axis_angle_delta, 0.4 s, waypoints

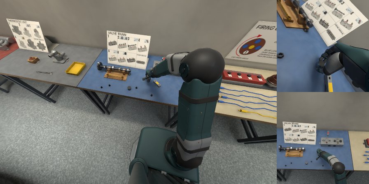R 556 250 45, 1 1 -100, 91 42 1, 21, tips 15 28 124, 21 64 125, 4 64 125. Base. Camera 8 192 680, 52 14 -84, 26 -97 0

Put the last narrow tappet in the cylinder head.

position: 8.8 -5.8 11.1; rotation: 0.33 -0.86 -0.39 20.9; gripper: 0.6; thumb: 0.1 1.0 -0.3; index: -0.1 -0.7 -0.2; middle: 0.0 -0.4 -0.1
